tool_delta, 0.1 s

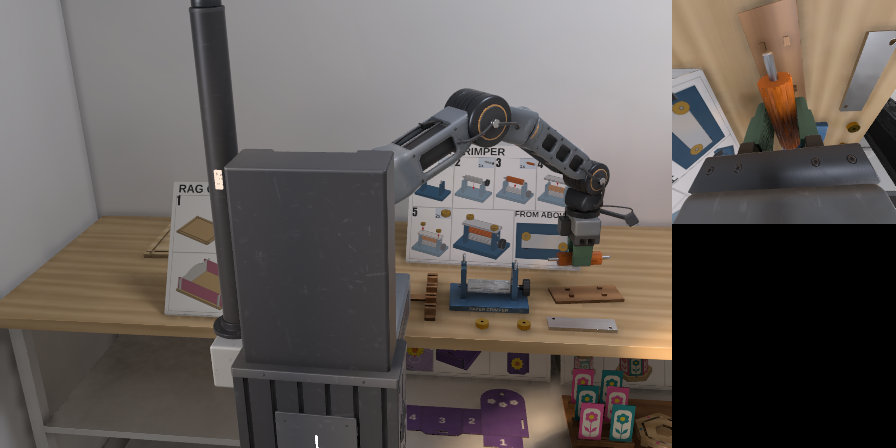R 504 701 1489, 0 100 0, -4 0 -100, 29. Base. Camera 799, -2 37 93, 100 4 0

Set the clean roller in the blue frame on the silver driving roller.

R461502463499499504471 B500500500
